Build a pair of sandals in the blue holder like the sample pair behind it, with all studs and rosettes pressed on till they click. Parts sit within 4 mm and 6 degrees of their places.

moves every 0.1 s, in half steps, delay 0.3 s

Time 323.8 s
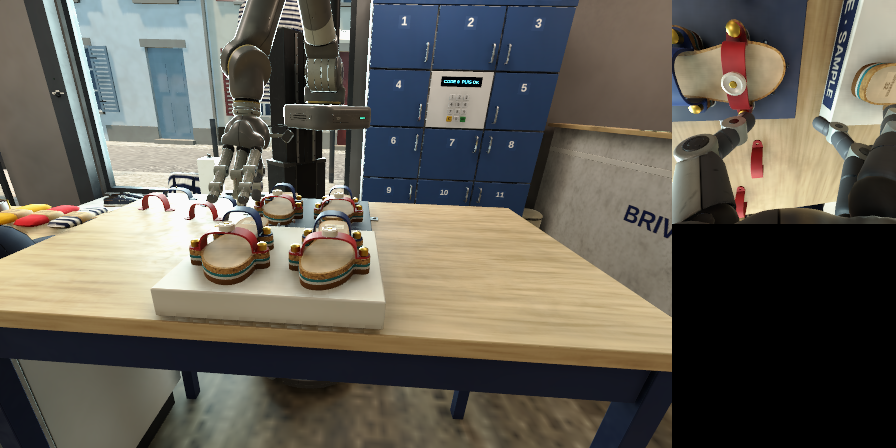C521 R450551422499599487494487401079t500448675i530624657m500551678r470625657e475402484

Rt500498501
hold
hold
R502514500
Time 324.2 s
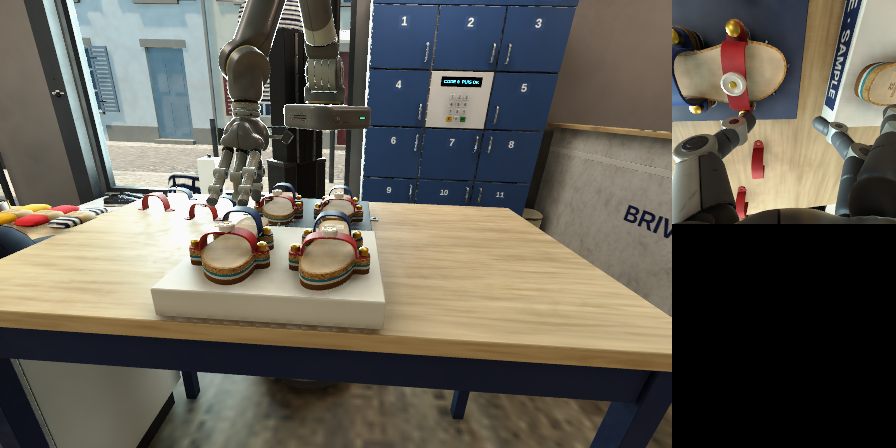C521 R450551423499599489493489401078t500449675i530624657m500551678r470625657e476403483

R502504500t500497502
R500498500
R502490502t500497501
R508478503
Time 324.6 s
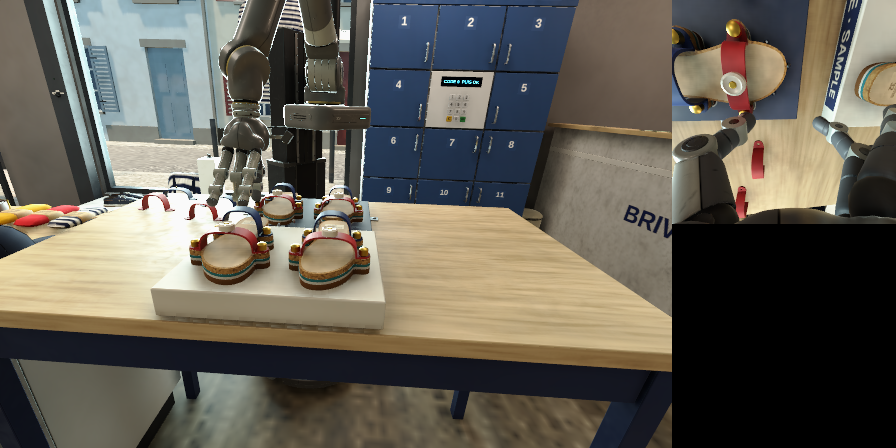C521 R450551422499599488493488401079t500448675i530624657m500551678r470625657e476403483

R516464501t500500499
R532454497
R548452496t500501499
R548464496t500501500
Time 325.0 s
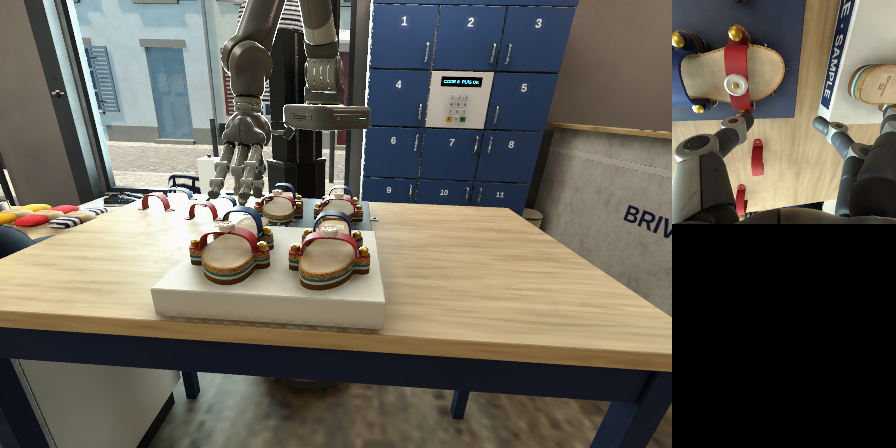C521 R451546423499599485494485401081t500446676i530624657m500551678r470625657e477399487

R538484497
R524508498
R510526499
R504528498
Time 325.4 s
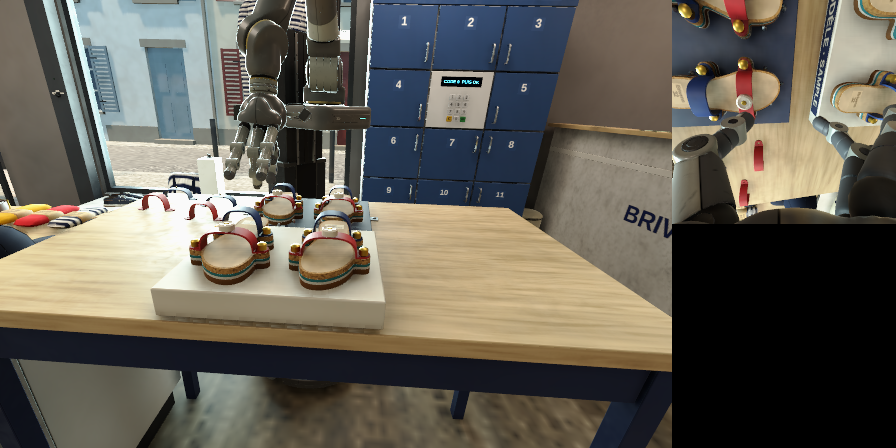C521 R461539422499599485494485401080t500447676i530624657m500551678r470625657e484395492

R500520498
R500516500
R502520498
R502524498
